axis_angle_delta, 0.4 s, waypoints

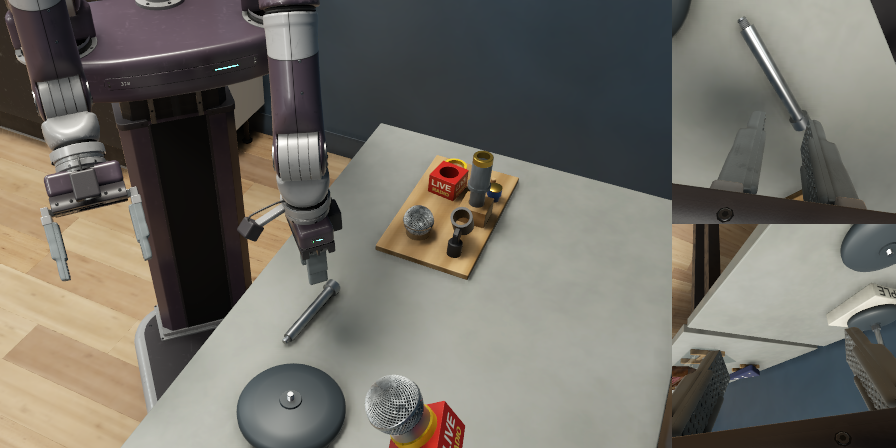R 511 -176 229, 72 4 -69, -5 100 0, 94. L 486 113 106, -7 8 -99, -100 1 8, 31. Base. Camera 1294 -125 921, -71 24 -66, 32 95 0

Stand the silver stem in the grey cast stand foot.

right position: -0.1 0.0 0.0; rotation: -0.94 -0.17 0.30 0.1
left position: 1.7 -2.8 -3.7; rotation: 0.17 -0.05 0.98 37.4
base: 0.0 0.0 0.0
